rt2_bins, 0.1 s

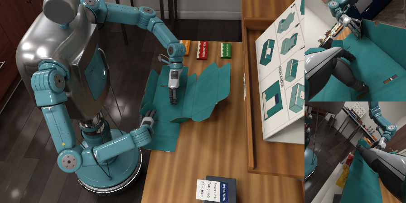R 392 -178 859, 1 18 -98, 4 98 18, 30, tips 56 104 74, 26 143 97, 4 153 102. L 479 49 876, 1 -2 -100, -5 100 -2, 94, tips 15 8 123, 21 -100 125, 4 -102 125. Base. Camera 642 -919 1977, -18 63 -76, 98 17 -10

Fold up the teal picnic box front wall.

0 129 121 130 130 129 124 175 128 128 128 129 128 128 128 128 128 127 128 138 128 128 135 7 128 131 128 128 126 127 128 125 128 128 128 128
